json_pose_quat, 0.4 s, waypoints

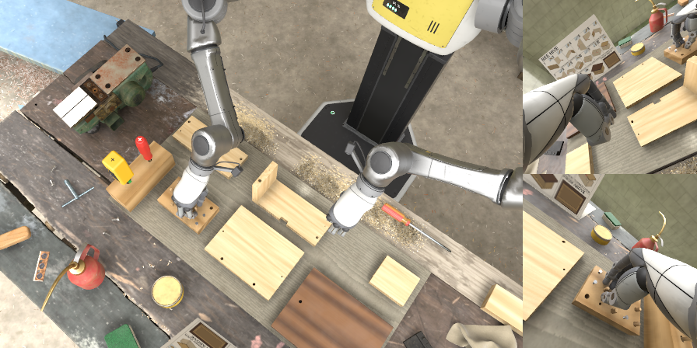R 763 -197 859, 0 0 -100, 100 -1 0, 14, tips 16 35 134, 26 66 135, 7 66 135, -11 43 72. L 599 128 965, 0 -7 -100, -100 1 0, 0, tips 22 -48 87, 19 -51 134, 7 -47 80, -11 -44 72. Base. Camera 999 182 2055, -33 -23 -92, -61 79 2
{"right": {"position": [0.763, -0.197, 0.859], "rotation": [0.001, 0.712, 0.703, -0.001], "gripper": 0.014, "thumb": [0.016, 0.035, 0.134], "index": [0.026, 0.066, 0.135], "middle": [0.007, 0.066, 0.135], "ring": [-0.011, 0.043, 0.072]}, "left": {"position": [0.599, 0.128, 0.965], "rotation": [0.022, 0.704, -0.709, 0.025], "gripper": 0.000, "thumb": [0.022, -0.048, 0.087], "index": [0.019, -0.051, 0.134], "middle": [0.007, -0.047, 0.080], "ring": [-0.011, -0.044, 0.072]}, "base": [0.000, 0.000, 0.000]}

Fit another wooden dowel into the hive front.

{"right": {"gripper": 0.003, "thumb": [0.017, 0.041, 0.134], "index": [0.026, 0.061, 0.135], "middle": [0.007, 0.061, 0.135]}, "left": {"thumb": [0.023, -0.048, 0.086], "index": [0.019, -0.052, 0.134], "ring": [-0.011, -0.044, 0.071]}}
